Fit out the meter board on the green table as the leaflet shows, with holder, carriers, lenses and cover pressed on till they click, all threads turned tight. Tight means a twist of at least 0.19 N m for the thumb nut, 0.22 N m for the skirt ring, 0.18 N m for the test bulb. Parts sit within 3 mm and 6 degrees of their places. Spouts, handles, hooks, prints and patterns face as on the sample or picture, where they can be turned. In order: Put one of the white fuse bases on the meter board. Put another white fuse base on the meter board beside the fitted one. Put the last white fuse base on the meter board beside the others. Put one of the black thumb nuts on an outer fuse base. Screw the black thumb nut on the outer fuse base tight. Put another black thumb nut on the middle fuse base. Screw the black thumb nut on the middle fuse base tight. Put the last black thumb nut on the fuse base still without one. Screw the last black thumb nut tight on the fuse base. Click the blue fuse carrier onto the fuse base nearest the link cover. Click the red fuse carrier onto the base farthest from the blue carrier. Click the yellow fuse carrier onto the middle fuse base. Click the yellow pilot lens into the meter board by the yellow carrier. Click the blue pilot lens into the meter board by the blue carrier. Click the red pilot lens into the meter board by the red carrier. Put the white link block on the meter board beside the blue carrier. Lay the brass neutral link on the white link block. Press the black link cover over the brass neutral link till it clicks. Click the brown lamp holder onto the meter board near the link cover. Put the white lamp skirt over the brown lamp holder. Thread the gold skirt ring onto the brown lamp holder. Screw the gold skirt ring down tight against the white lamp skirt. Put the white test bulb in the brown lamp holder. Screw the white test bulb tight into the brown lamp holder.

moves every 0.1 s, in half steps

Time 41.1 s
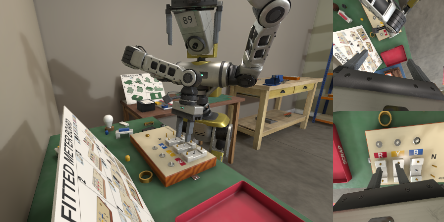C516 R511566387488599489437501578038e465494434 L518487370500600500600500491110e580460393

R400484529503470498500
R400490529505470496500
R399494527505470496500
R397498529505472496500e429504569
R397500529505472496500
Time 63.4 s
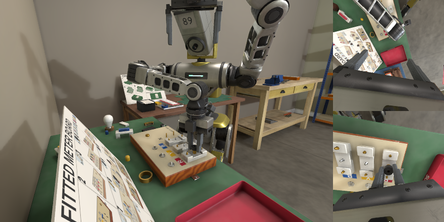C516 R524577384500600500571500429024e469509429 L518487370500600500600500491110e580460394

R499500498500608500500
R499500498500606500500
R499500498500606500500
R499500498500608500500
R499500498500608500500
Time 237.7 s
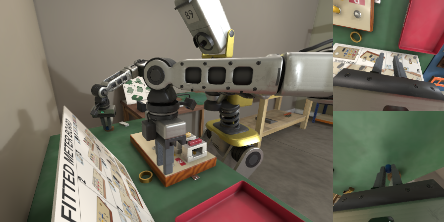C516 R419583456498598521400500491017e464506497 L497559334500600500545500411027e567504313

R572446439501496498500
R581460433
R584470430500498500500
R584474430
R584478430500498500500
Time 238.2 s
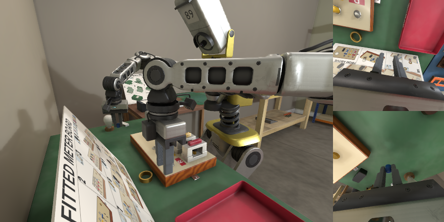C516 R441573438497598521401500489017e465496491 L498559333500600500545500411027e567504313

R584480430
R585482428499498497500
R587484429499498497500
R587486429500498500500e519484437
R585488428500496500500e523484433
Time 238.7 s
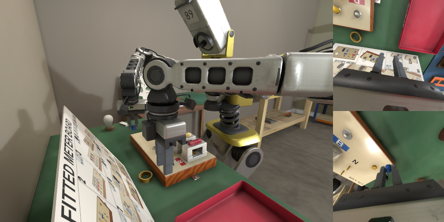C516 R464569419497598521401500486017e469492477 L497559333500600500545500411027e567504313

R585492428
R585496428
R582512431500498500500
R575528439
R549540461498498499500
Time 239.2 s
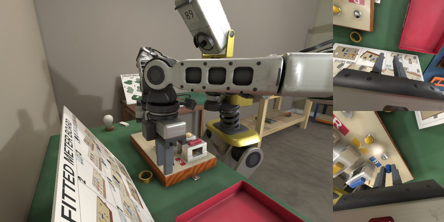C516 R485572401497598521401500484017e476493458 L498559333500600500545500411027e567504313

R520542484
R502532496
hold
R500504500
hold
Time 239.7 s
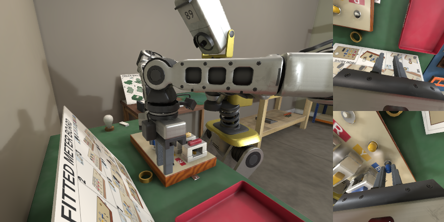C516 R486577400497598520401500484017e477497455 L497559333500600500545500411027e567504313

hold
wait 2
R500504500
R501510503
R501512503
R500510500
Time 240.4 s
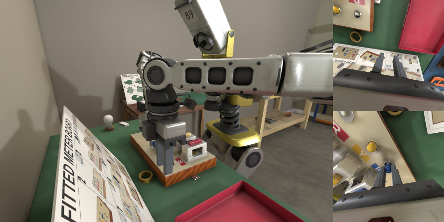C516 R486579401497598520401500484017e476498455 L497559333500600500545500411027e567504313

R500510500
R500510500
R500510500
R500508500
hold
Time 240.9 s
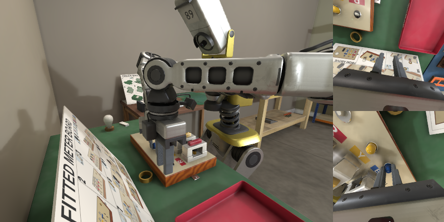C516 R486581400497598520401500484017e476499454 L498559334500600500545500411027e567504313

R500506500
hold
hold
R500512500
R500520500
R500526500
R500532500500500500500
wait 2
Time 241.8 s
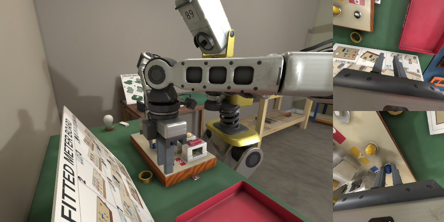C516 R486582400496598521401500485017e477500454 L498558334500600500545500411027e567504313

R499520502
R499514502
R499510502
R500504500
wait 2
R500500500
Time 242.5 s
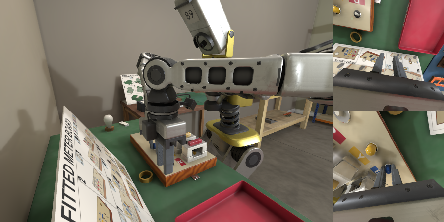C516 R486582400496598521401500484017e477499454 L498559333500600500545500411027e567505313

R499496502
hold
hold
R500496500500500500510
R500496500500500500509
